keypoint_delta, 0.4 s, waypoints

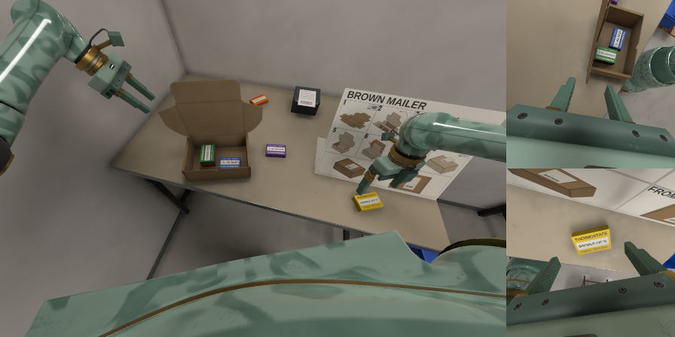R 389 479 223, 3 98 -20, 98 1 20, 108. L -318 330 434, 48 87 4, 9 0 -100, 50. Base. Camera 1350, 0 85 52, 100 0 0

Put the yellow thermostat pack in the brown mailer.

R506576482 L500500500 B500500500
